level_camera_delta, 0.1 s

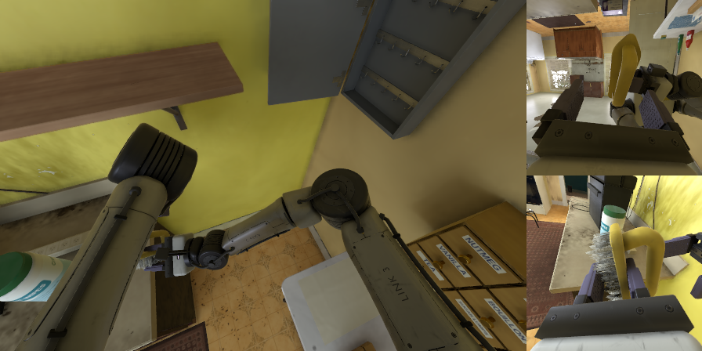R -292 513 96, -99 15 -8, -13 -39 91, 36. L -338 497 207, 16 41 -90, 98 -16 11, 88. Base. Head 2 55. Camera 1720, 0 82 57, 100 0 0

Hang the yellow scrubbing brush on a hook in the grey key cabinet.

R526487517499511502495 L492497507500500500506 B500500500
